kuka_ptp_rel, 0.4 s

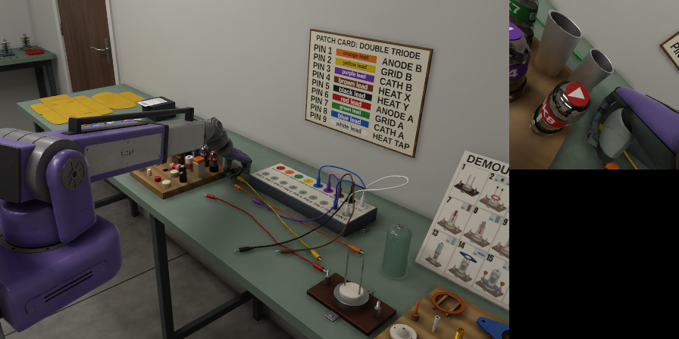R joints -16 76 186 -25 -48 38, 776 161 1, -4 -6 -100, 98 -19 -3, 0, tips 18 42 103, 20 54 102, 7 33 76, -8 30 69, -17 31 61. Torso joints 714. Base. Camera -275 -760 708, 70 57 -43, 63 -78 1

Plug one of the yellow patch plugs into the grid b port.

PTP_REL {A1 -0.25, A2 -0.52, A3 -8.8, A4 4.28, A5 2.94, A6 2.46}
